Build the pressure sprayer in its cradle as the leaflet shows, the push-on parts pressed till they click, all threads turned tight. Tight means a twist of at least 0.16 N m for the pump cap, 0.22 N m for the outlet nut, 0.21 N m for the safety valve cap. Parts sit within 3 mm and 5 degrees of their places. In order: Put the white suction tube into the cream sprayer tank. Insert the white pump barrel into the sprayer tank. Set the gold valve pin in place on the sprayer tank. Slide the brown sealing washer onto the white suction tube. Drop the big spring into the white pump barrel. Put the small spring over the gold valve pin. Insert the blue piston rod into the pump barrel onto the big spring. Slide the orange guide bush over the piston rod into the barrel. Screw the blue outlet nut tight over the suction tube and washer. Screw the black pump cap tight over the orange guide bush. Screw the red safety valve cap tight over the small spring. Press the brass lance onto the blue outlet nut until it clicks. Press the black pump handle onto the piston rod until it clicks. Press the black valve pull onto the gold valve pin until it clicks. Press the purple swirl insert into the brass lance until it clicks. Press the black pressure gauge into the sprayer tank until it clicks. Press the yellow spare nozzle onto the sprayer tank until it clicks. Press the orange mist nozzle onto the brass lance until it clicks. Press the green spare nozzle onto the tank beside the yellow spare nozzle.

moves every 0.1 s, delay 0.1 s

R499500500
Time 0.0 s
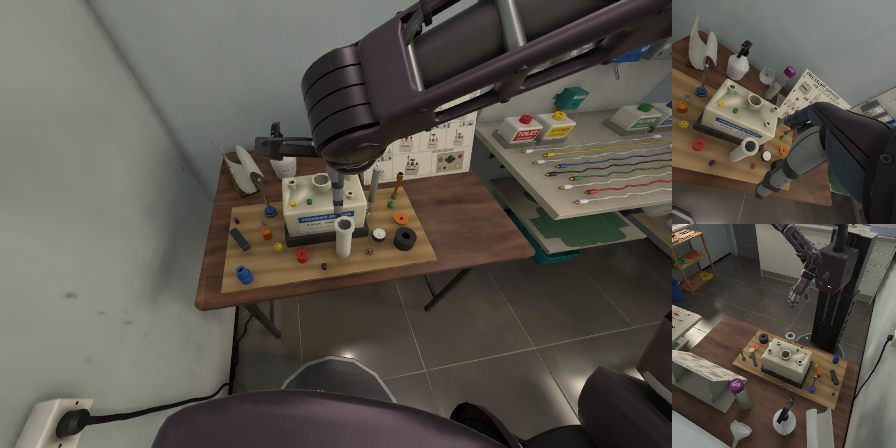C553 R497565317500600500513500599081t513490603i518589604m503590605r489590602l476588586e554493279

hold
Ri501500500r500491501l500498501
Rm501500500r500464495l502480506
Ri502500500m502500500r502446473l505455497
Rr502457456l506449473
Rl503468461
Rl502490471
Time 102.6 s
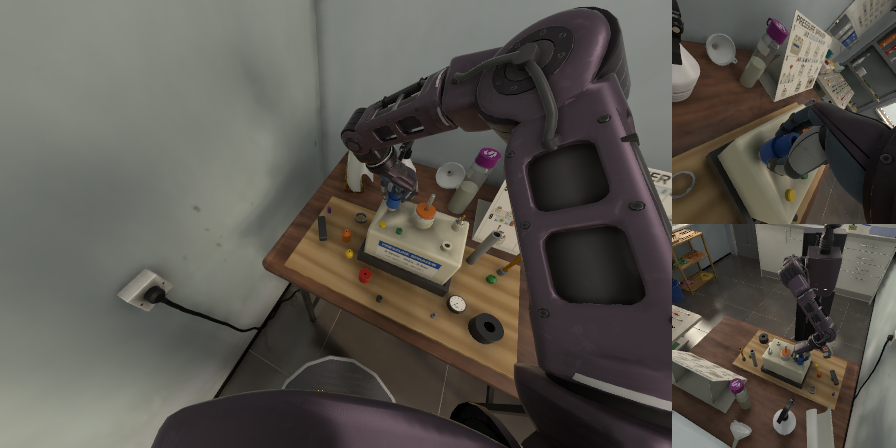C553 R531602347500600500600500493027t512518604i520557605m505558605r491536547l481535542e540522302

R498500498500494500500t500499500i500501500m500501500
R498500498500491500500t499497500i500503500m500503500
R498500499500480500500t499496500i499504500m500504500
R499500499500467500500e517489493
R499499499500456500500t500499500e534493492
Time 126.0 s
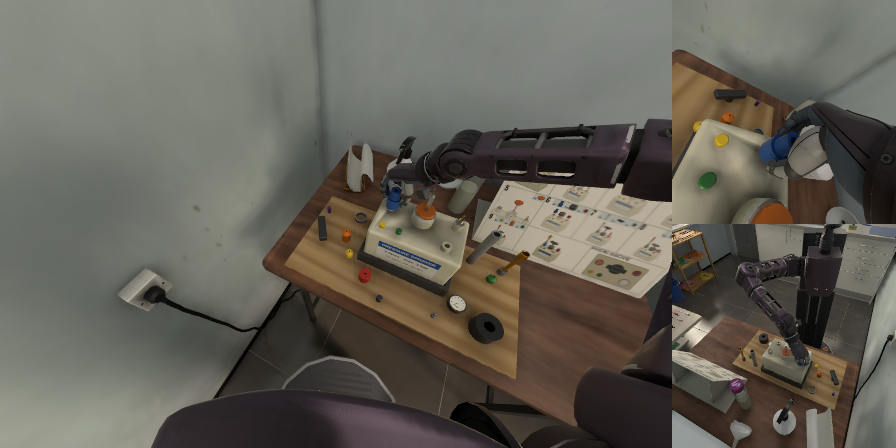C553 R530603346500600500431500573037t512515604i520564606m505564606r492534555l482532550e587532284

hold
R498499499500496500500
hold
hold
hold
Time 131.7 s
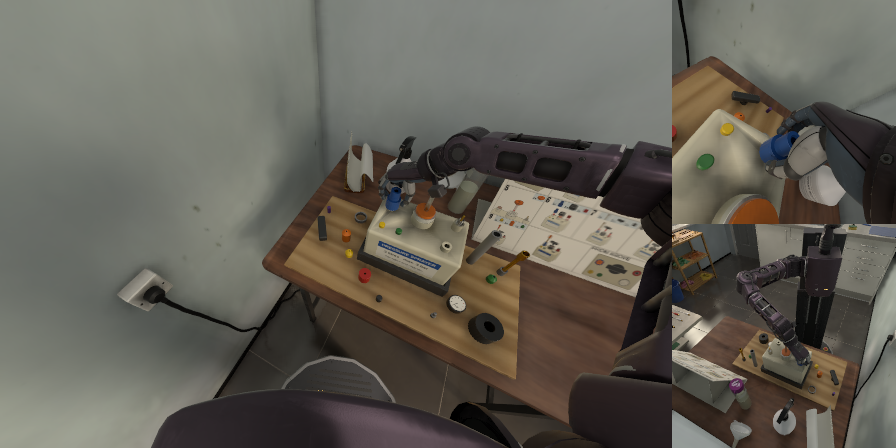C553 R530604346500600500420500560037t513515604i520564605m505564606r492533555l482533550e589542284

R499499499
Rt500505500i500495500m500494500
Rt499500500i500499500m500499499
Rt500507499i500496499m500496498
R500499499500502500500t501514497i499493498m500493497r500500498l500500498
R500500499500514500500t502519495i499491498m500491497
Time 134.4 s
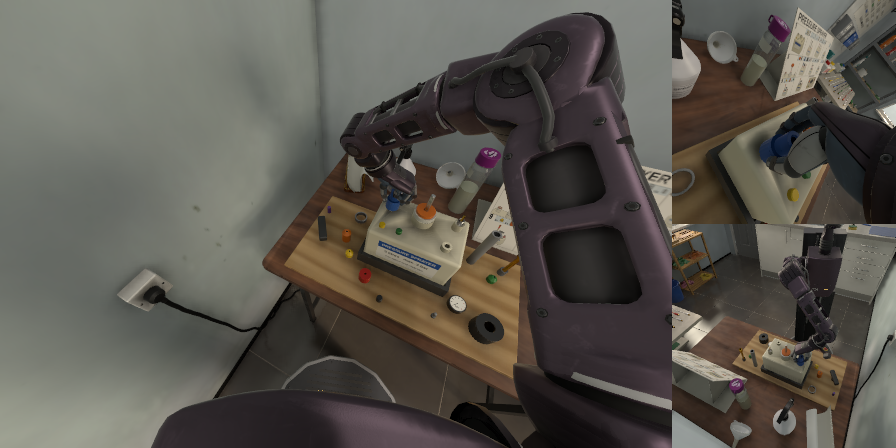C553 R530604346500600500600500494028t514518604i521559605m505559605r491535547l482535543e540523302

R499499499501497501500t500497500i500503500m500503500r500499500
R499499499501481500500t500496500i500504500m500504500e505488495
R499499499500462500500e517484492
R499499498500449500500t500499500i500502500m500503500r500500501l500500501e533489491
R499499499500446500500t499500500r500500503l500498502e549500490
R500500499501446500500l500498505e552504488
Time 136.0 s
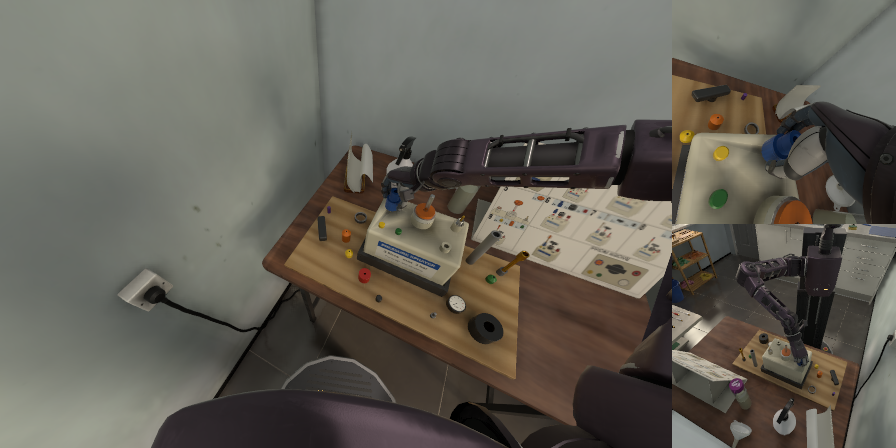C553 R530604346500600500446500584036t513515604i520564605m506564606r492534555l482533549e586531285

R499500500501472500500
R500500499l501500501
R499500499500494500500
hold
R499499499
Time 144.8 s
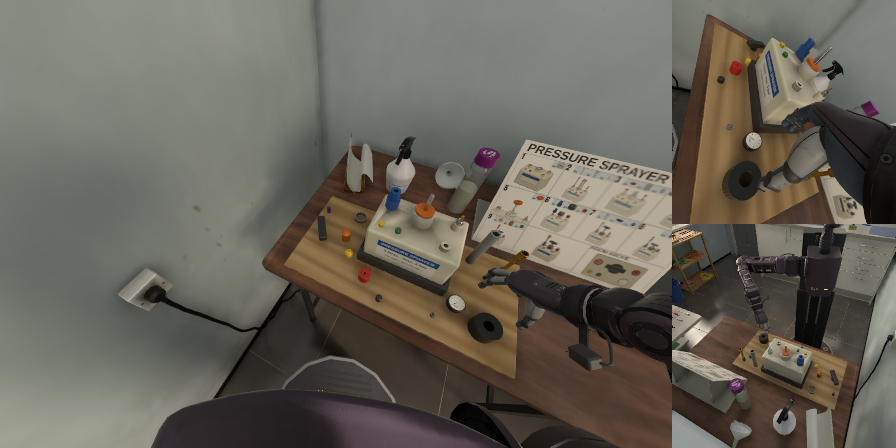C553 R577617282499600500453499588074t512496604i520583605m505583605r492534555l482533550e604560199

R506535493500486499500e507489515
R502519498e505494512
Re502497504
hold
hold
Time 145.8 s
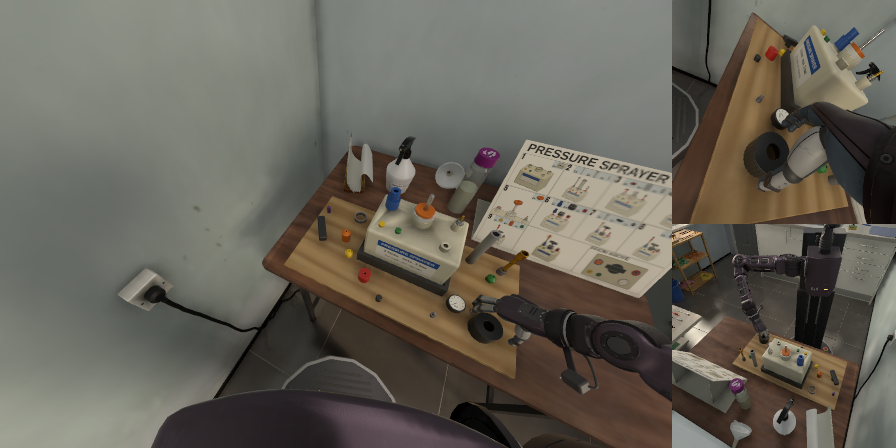C553 R580635280500600499439500579074t512496604i520583605m505583605r492534555l482533550e608555209

R499506500
hold
hold
hold
hold
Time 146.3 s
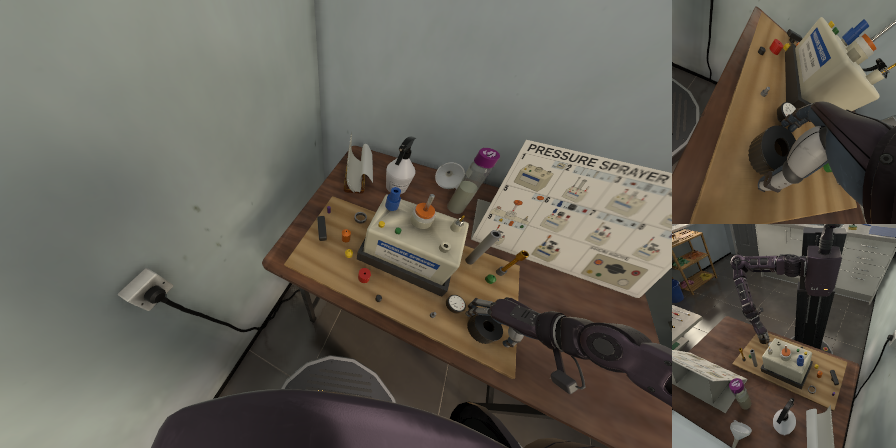C553 R580639280500600499438501579074t512496604i520583605m505583605r492534555l482533550e609554213

hold
R498500502
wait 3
R500500500500501501500t501507500i500495500m500495500
R500500499501501501500
R500500499t500506500i500495500m500495500
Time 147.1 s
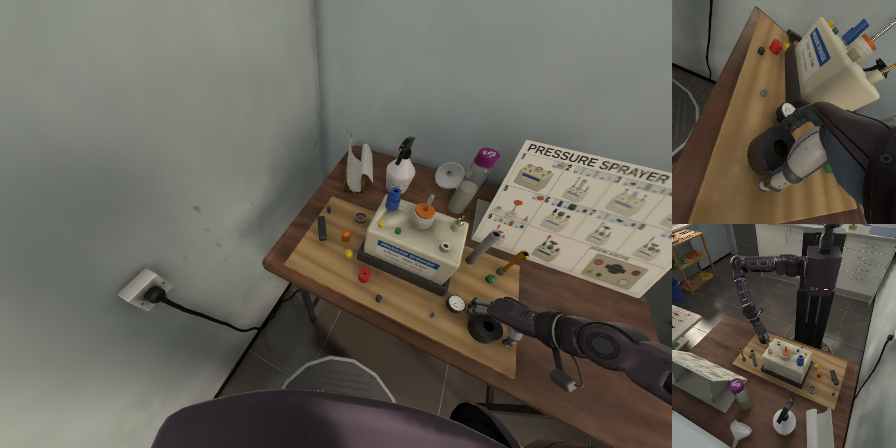C553 R580639281500600500439500579072t512497604i520581605m505582605r492534555l482533550e610554213

R499500499t500507500i500495500m500495500e502495502
Rt500507500i500495500m500495500
Rt500506500i500495500m500495500
Rt500501500i501500500m500495500
Rt500507500i500497500m500498500
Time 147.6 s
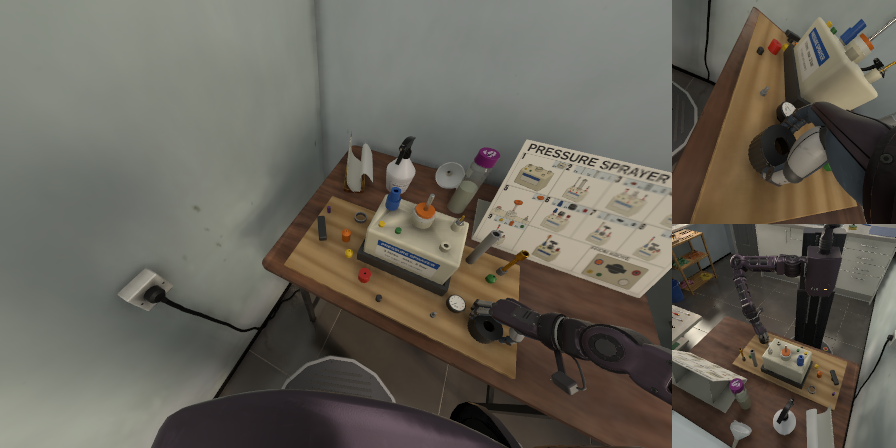C553 R581639280499600500439499579055t513506604i520574605m505574605r492534555l482533550e610553214

Rt501515499i499494500m500495499r500500498l500500498
R499498501t501521498i499491500m500492499
R499489501r500500498
R498478501500499500500t501520498i499489500m500490499r500500498l501500498
R496464504500498500500r500500498
R493454509500497500500r500500498l501500498
R489449517500497500500
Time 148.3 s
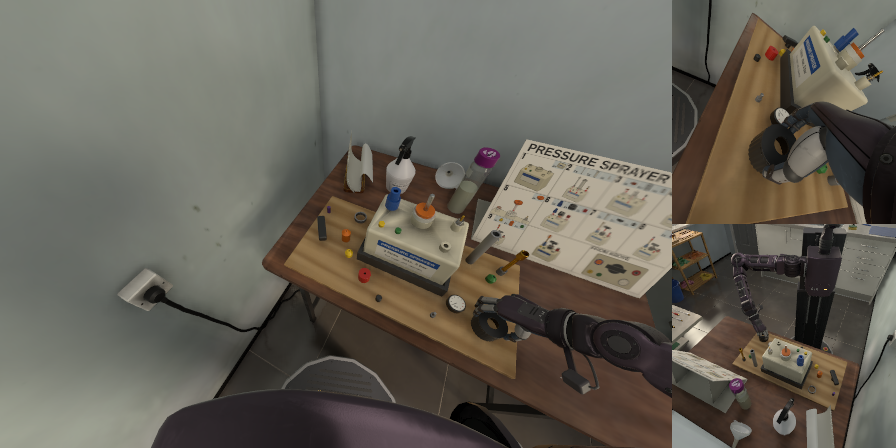C553 R580629281499600501438499578053t513508604i520574605m505573605r492534552l483533547e608552208

R485450523500496500500r500500498l500500498
R481453530500496500500
R479456534499496500500
R477460538499497500500r500501498l500501499
R476463539500497500500
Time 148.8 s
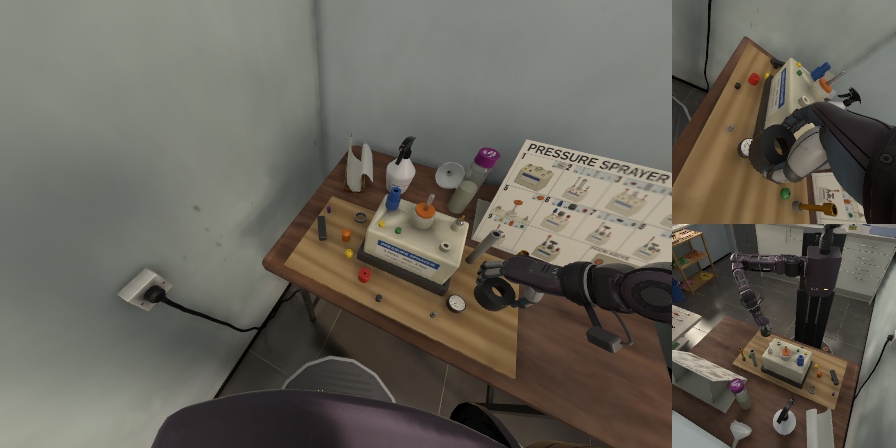C553 R574608292500600500433500575053t513508604i520574605m505573605r492534550l482533545e610551214

R475464540501497500500
R475464540501496500500
R475464540500496500500r500501499l500501499
R475464540500496500500
R475464540500497500500
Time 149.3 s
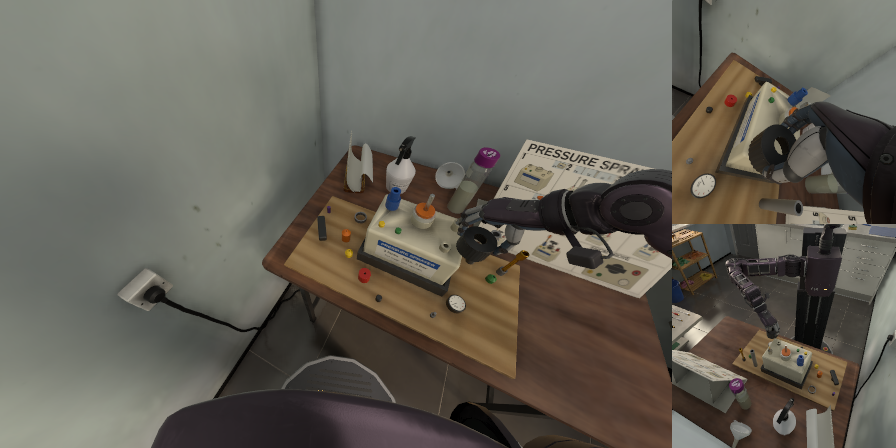C553 R562591311500600500429500571053t513508604i520574605m505573605r492535548l482534544e611549237

R475465540500497500500e487482548
R474468541501496500500
R474474541501496500500
R479493532501497500500
R486510521500498500500
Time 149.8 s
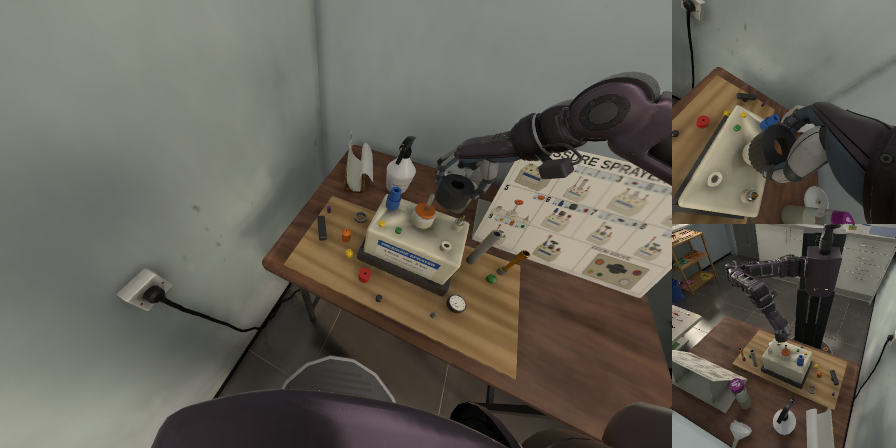C553 R551575330500600500425500566053t513508604i520574605m505573605r492536548l482535543e605541261

R494514509
hold
R499501499501500500500
hold
hold
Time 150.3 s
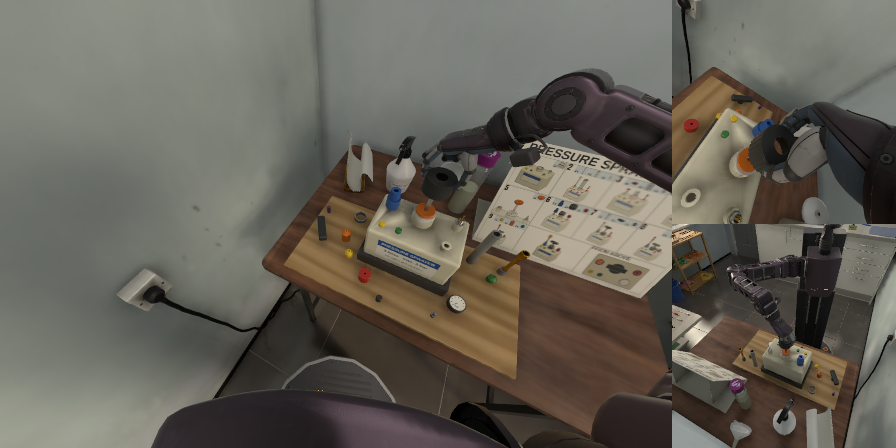C553 R547578336500600500424500565053t513508604i520574605m505573605r492536548l482535543e602542267

R499504499
R498510499
R498521499
R498528499
R499530499
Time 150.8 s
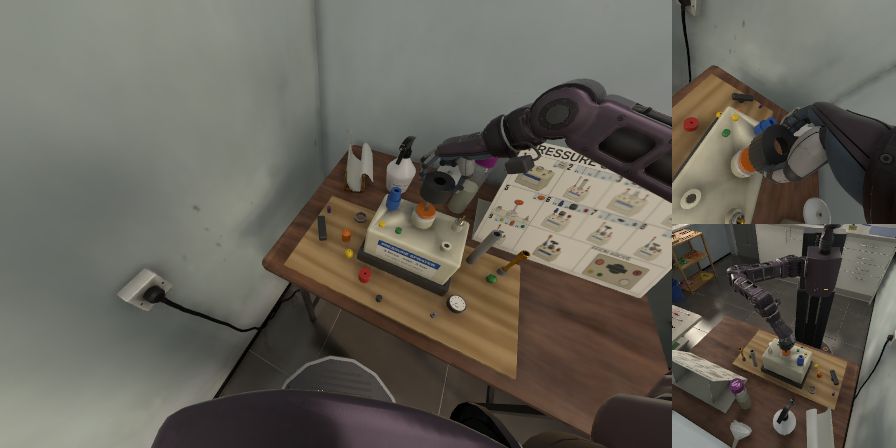C553 R547583336499600500424500565053t513508604i520574605m505573605r492536548l482535543e602544267

R499525499
R499515499
hold
hold
hold
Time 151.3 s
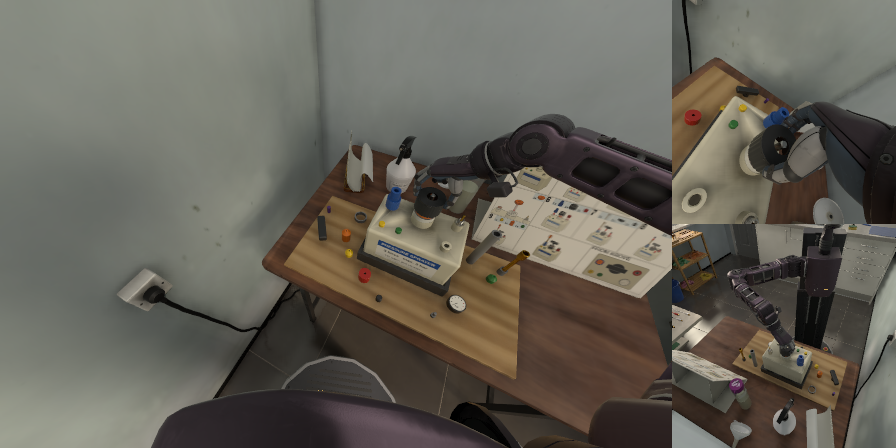C553 R547592336499600500424500565053t513508604i520574605m505573605r492536548l482535543e602547267

hold
hold
R500499499
R500499498
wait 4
R498501500499500499500
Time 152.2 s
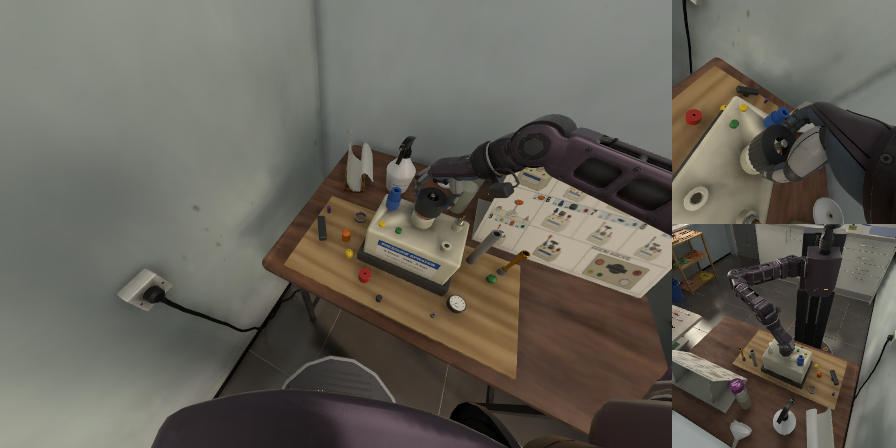C553 R547592335499600500424500565053t513508604i520574605m505573605r492536548l482535543e603547266

R498503501
R498505501
R499506500
R499505499
R499505499
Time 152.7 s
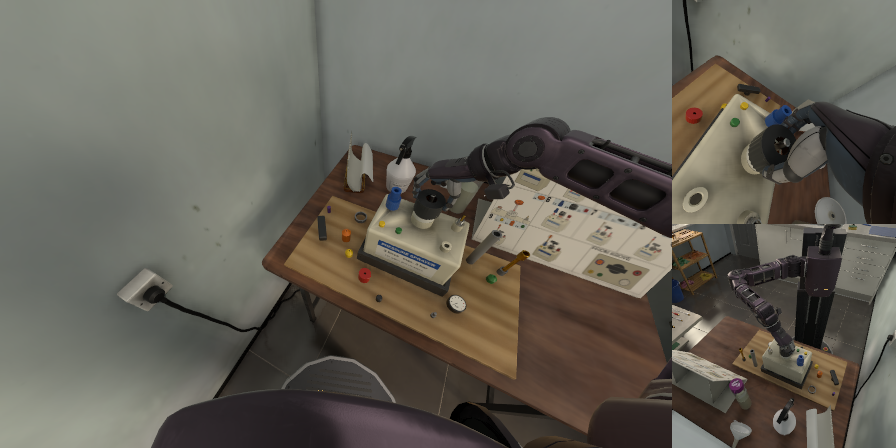C553 R547594336500600499424501565053t513508604i520574605m505573605r492536548l482535543e602548267

R498505499
R498506499
R499505499
R499505499
R499505499e499500500
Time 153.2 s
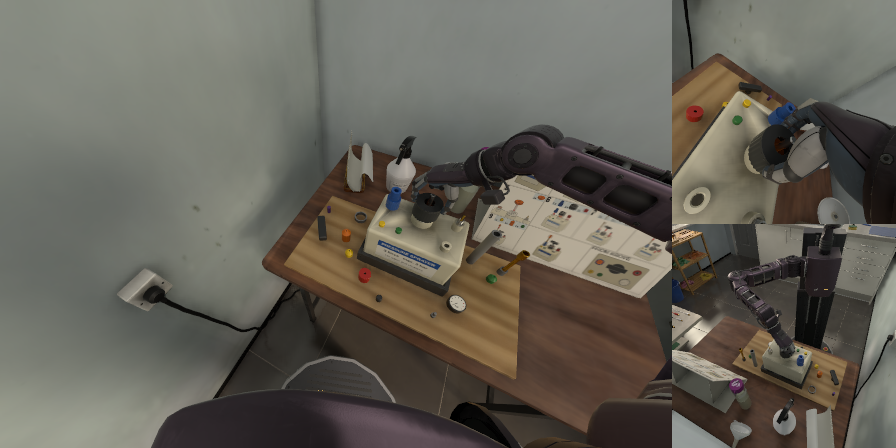C553 R547597336500600499424501565053t513508604i520574605m505573605r492536548l482535543e602549267

R499506499e501500500
R499505500e501500500
R499505500e500502500
Re500501500
R499501499
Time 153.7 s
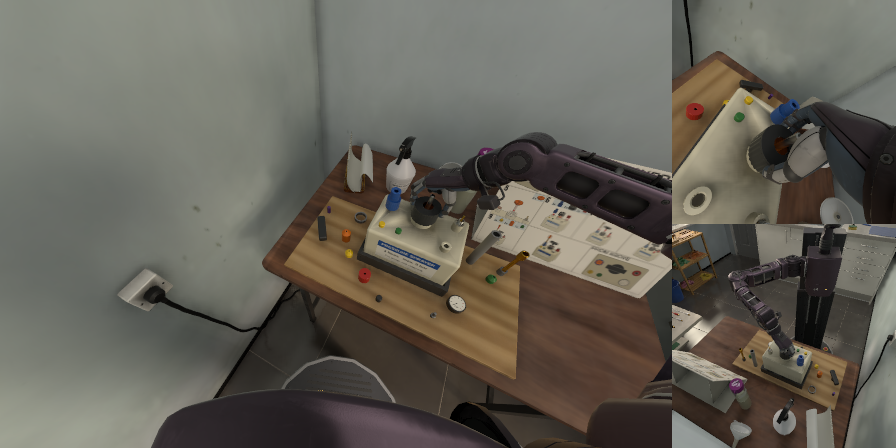C553 R547599336500600499424501565053t513508604i520574605m505573605r492536548l482535543e602550267

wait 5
R498500498
hold
hold
R499500499
hold
hold
R499500499499500500500
R499501499
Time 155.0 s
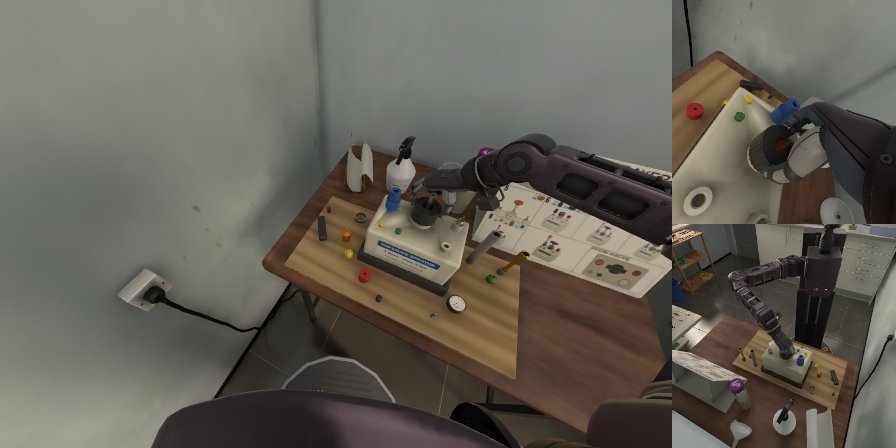C553 R547600336500600499424500565053t512508604i519574605m505573605r492536548l482535543e602550267

R499501499500500500500
R499501498501511499500
R499501498500531499500
R498501498499549499500t503520498r499501499
R498500498500557499500
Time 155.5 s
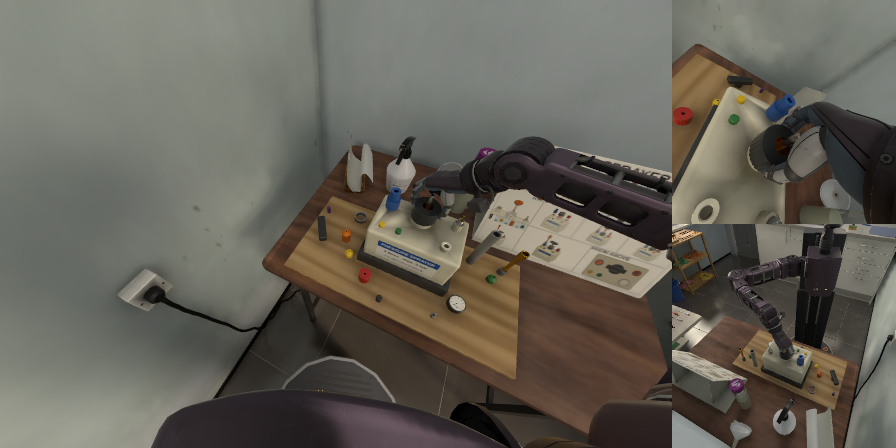C553 R547600335500600498449501586053t511508604i520574605m505574605r492536547l482535543e603549266

R498500499500558499500
R498500499501558499500
R497501499500558500500
R496501499500558500500
R496501500500557500500
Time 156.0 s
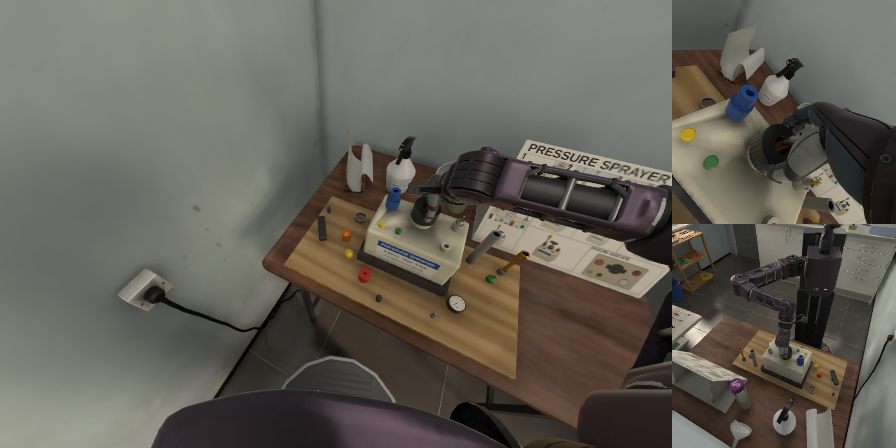C553 R547600335499600499531501595053t512509605i520574605m505574605r491536547l482535543e598550274

R499500500500558498500t506518498i499488500m500488499
R500499500499559498500
R500499500499559499500
R500500500500558499500
R499500500500558499500t501519497m500490498
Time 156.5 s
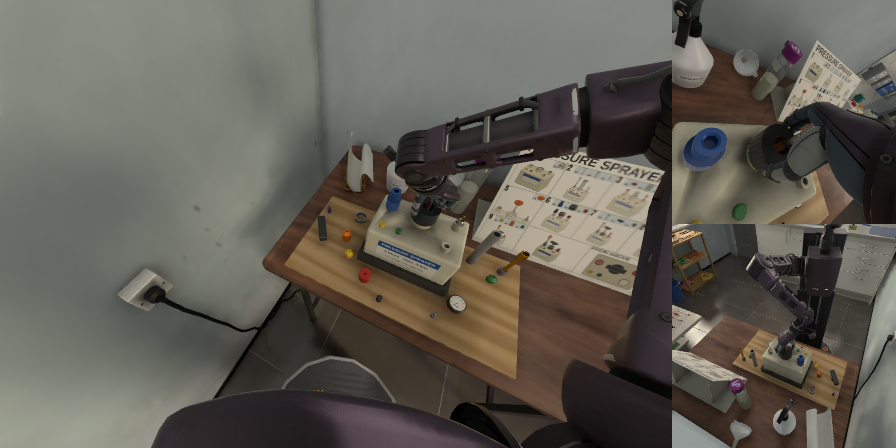C553 R547600335500600499598501521053t515508605i520574605m505573605r491536547l482535543e566518294

R499500501500547499500
R498500501500526499500
hold
R499499499500501500500
hold
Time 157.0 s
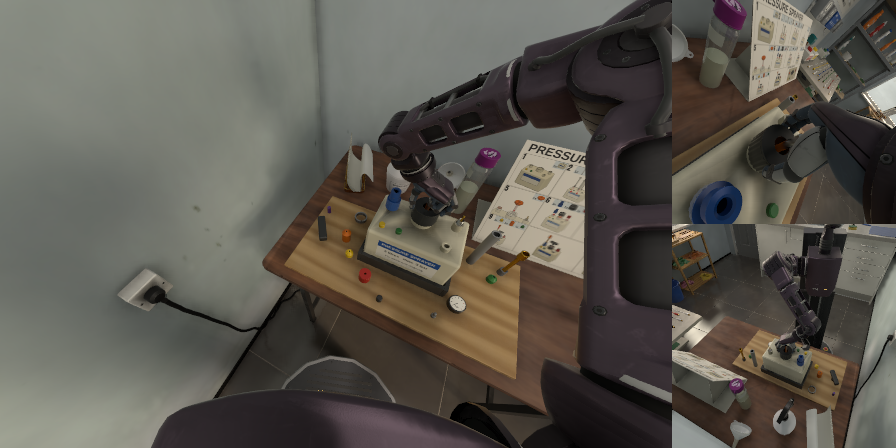C553 R547600336500600499598499478053t513508604i520574606m505573605r491536547l482535543e555516297

hold
R499500499500497500500t501515499i499492500m500493500e497497499
R499500499500495500500t500505500i500497500m500498500
R499500500501494500500t500499500i500501500m500501500
R500500500501491500500t500497500i500503500m500503500
R500500500501479500500t500496500i500504500m500504500
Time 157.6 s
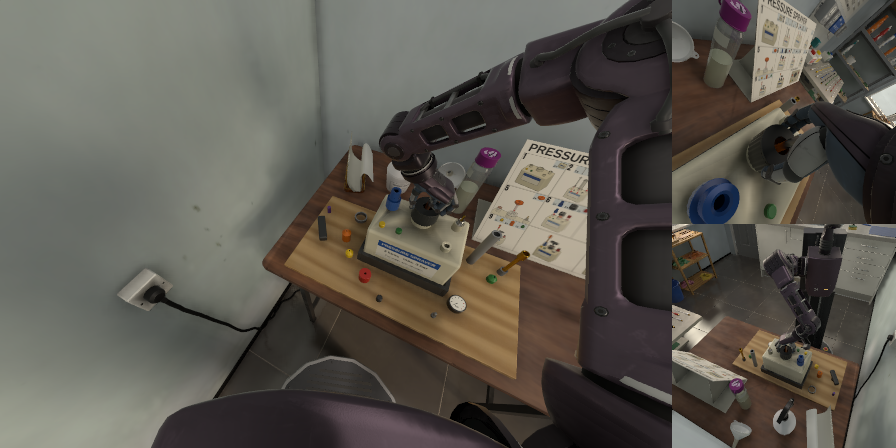C553 R547600336500600500599500484056t514506604i519575605m505574605r491536547l482535543e555515296

R500499500500465500500
R499499499500452500500i500499500m500501500
R499499498500445500500t499498500r500498502l500499502e536495482
R498500498500442500500r500498503l500498502e556511478
R498499499500442501500m501499500r500498505l500499504e571529473
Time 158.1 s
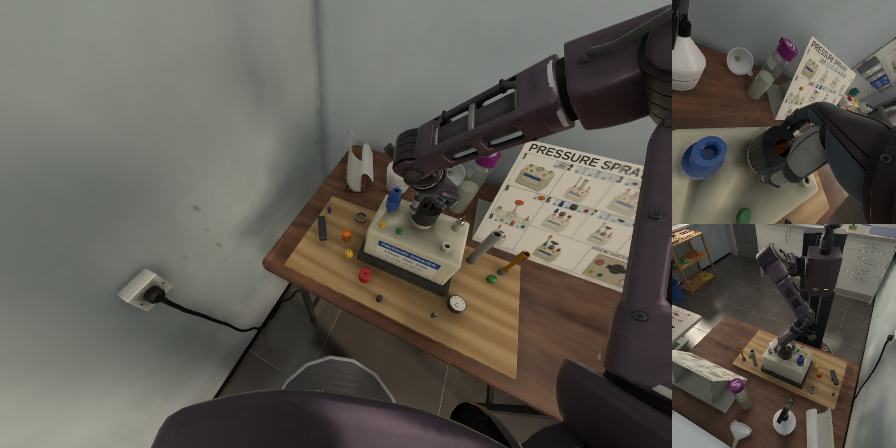C553 R547600336500600499591500542062t513502605i519576605m505577605r491536547l482535543e562511291

R499500500501442501500i500501500r500499504e574541467
R500499500501442501500t500501500r500500504l500500503e567547462
R500499500501442500500r500500503e558550459
R501499500501443500500
R501500500501449500500r500500502l501500501
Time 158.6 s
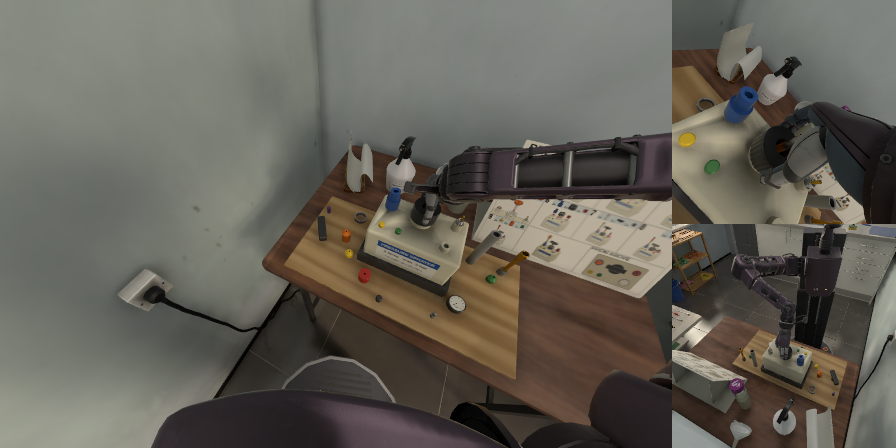C553 R546600336500600499517501599062t513502604i519577606m506577605r491534554l481534548e593529276

R500500500500454500500
R499500500500458500500e506502491
R500499501501459500500l500500501e506514495
R500500501501460501500e507528498
R500500500500465501500e505531501
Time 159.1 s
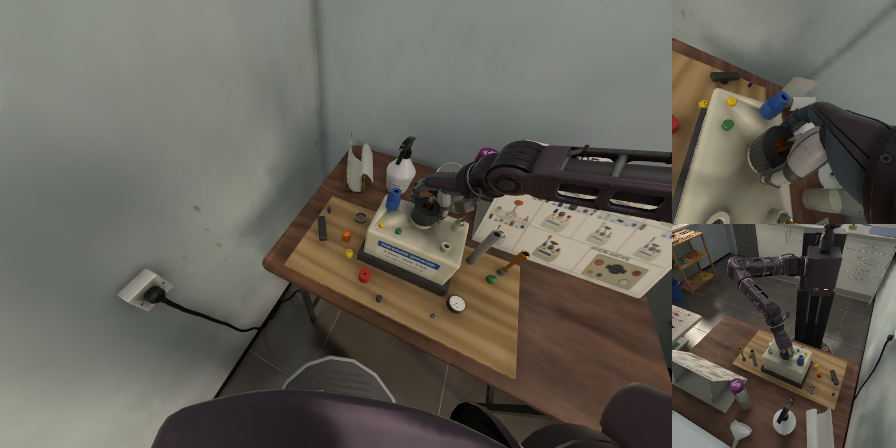C553 R547600336501600500443501582062t513502604i519577606m506577605r491534555l482534549e600534268

R499500499500477500500
Rl501499500
R498499499
hold
Rt500503500i500499500m500498500
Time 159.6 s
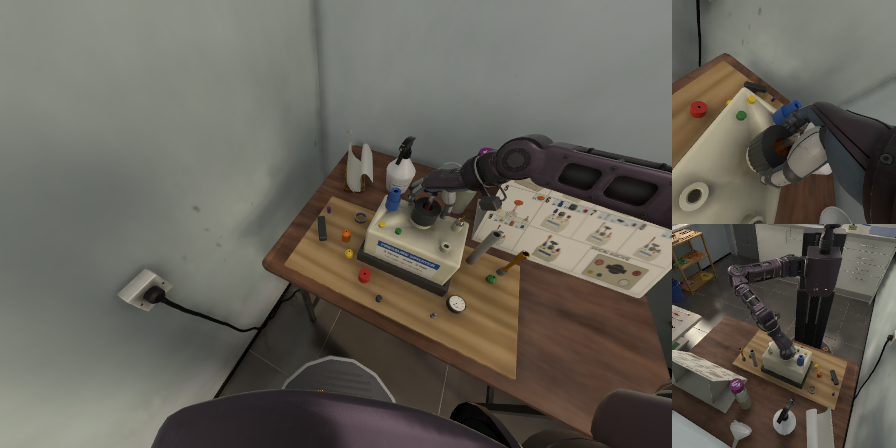C553 R547600336500600500420500559062t513502604i519577606m506577605r491534556l482533550e601542269

Rt500505500i500496500m500495500
R499499499t500505500
R499499499500501500500t500501500i501496500m500495500
Ri501501500m499500500
Rt500507500i500498500m500497499r500500499
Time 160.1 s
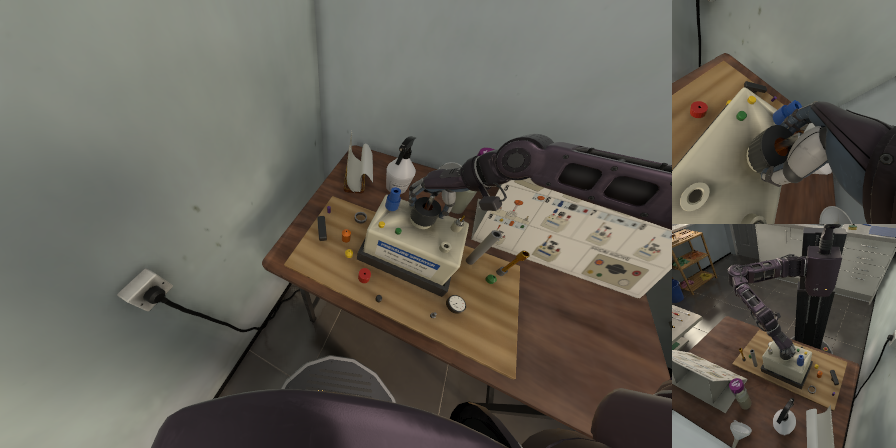C553 R547600336500600500420500560056t513504604i520574605m506573605r491534556l482533550e601542269

Rt500514500i499495500m500494499r500500497l500501498
R499500499500511500500t501520499i499491500m500490499l500500498
R499500499500527500500t501519498m500490499l501500498
R498500498500539500500i499490500m500489499r500500498l501500498e503493493
R498500498500546500500r500500498e503507496
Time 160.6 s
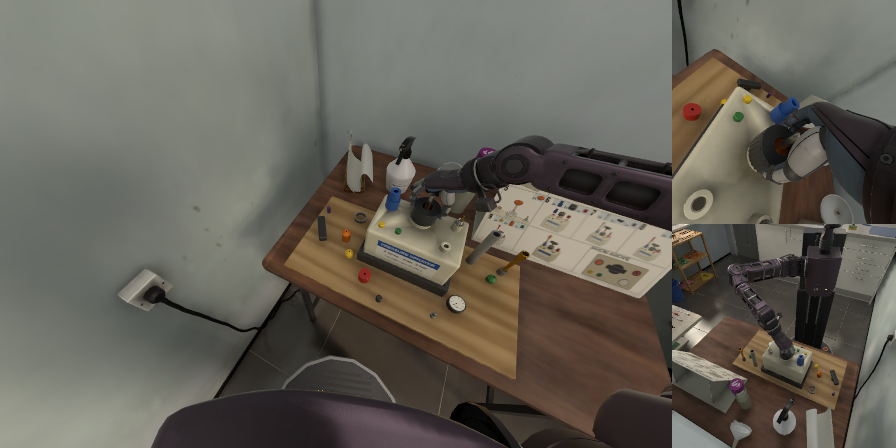C553 R547600336500600500435501576053t512507605i520573606m505573605r491534553l482533547e601539267

R498500499500550500500t502518498m500489498r500500498l500500498
R499500500500554500500t504518498r500500498l500500498
R499500500500556500500e484498525
R498500500500559500500t502518498r500500498l500501498e474486535
R498500500500559500500e462470541
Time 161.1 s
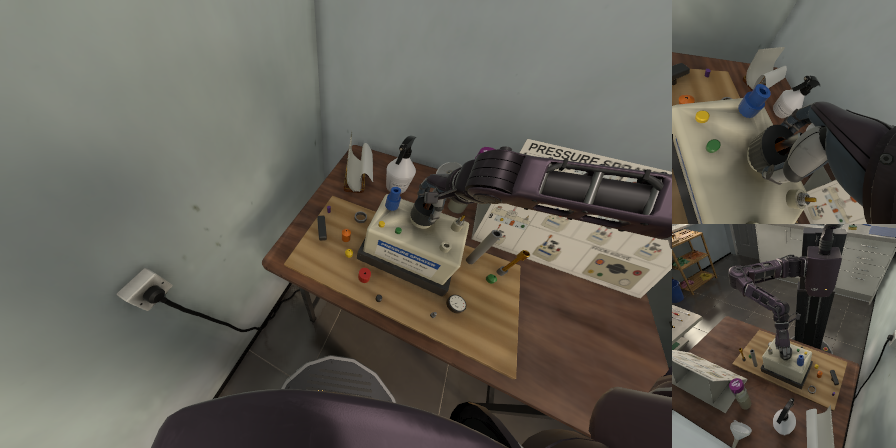C553 R547600336499600500513501599053t513507605i520573606m505573605r492534550l482533545e597540275

R497500500499560500500e449454543
R498500499499560499500r500501499l500501499e439447539
R499500499499559499500e434452533
R500500499499560499500e435464527
R500499499499560499500e440477522
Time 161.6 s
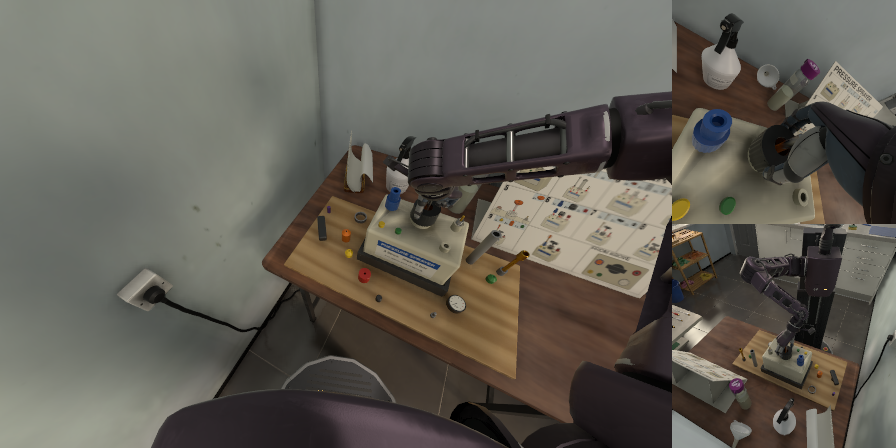C553 R547600336499600500585501553053t512507605i520573606m505573605r492534548l482535543e576523290

R499499499499559499500t503519498r500501499e446487518
R499499500499543500500e461493511
R498499500500522500500
hold
hold
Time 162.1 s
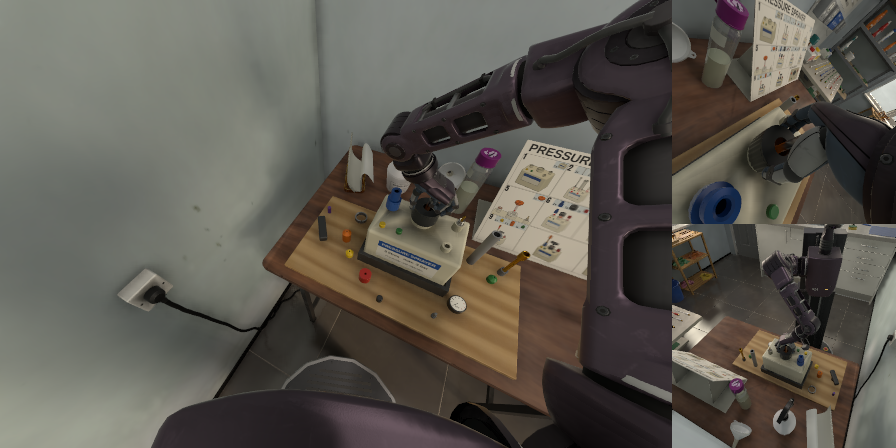C553 R547600336500600500598501478053t513507605i520572606m505572605r492535547l482535543e555516297

R499499499500497500500t501517498i500492499m500492499r500501499
R499499499500495500500t500508500i500497500m500496500
R499499499500494500500t500499500i500501500m500501500r500499500
R499499499499491499500t500497500i500503500m500503500r500499501
R499499500500479499500t500497500i500503500m500503500
